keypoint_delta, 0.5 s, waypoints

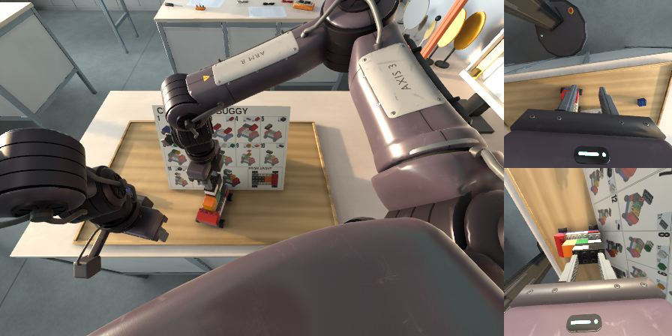R -120 514 297, 0 100 0, 23 0 97, 37. L -224 465 126, 1 100 1, -97 1 22, 42. Base. Head -25 57. Camera 681, 0 84 55, 100 0 0

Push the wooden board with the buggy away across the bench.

R504489495498501501498501501 L500501498499500501499500499 B500500500
